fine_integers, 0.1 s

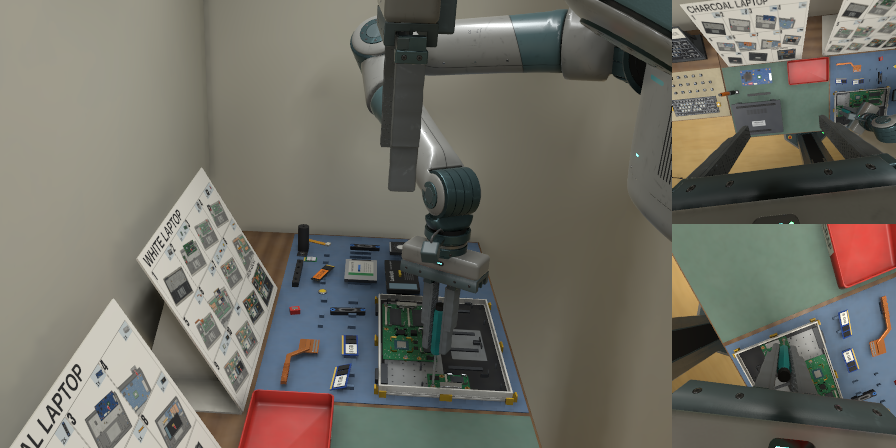R 373 -124 100, 0 0 -100, 84 -55 0, 19. L 486 195 513, 0 0 -100, 0 -100 0, 128. Base. Camera 550 908 736, -1 -92 -39, -100 -1 3
37268,-12354,9951,-27614,-14927,-42,1881,48601,19457,51264,31405,26,-34,12800,0,0,0

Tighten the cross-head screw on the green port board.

37283,-12400,9980,-27539,-15052,-40,49,48596,19427,51267,31408,26,-35,12800,1,17,4
